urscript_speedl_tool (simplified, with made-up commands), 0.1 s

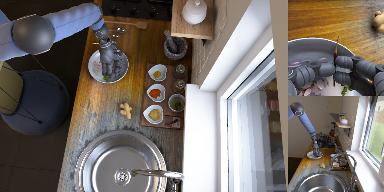R -126 1282 600, 20 88 -43, -42 -32 -85, 0, tips 0 -13 159, 15 8 161, -15 8 160. Base. Camera 2214, 2 94 35, 100 -2 0

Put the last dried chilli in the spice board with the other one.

speedl(in_tool([0.023, 0.028, -0.063, 0.00, 0.00, 0.00]), a=5)
rq_move(255)
set_thumb([0.000, 0.000, 0.000])
set_index([0.000, 0.000, 0.000])
set_middle([0.000, 0.000, 0.000])
set_base([0.000, 0.000, 0.00])
